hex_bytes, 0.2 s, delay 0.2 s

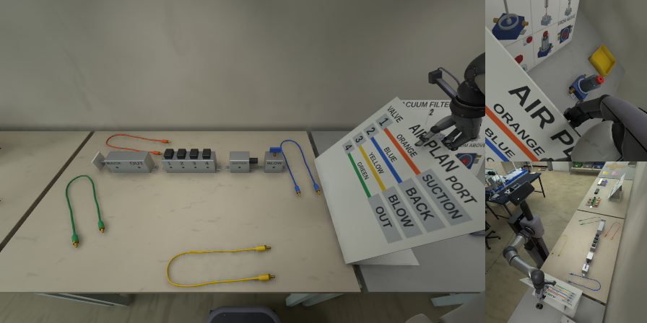R 481 345 357, -32 95 1, 95 32 -3, 44, tips 13 11 105, 20 68 105, 6 67 105, -8 33 57. Base. Head 0 49. Camera 1492, 0 75 66, 100 0 0

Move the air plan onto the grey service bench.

80A81C6D48008008007348008008008008008008008008007F47F97D8800800800800800
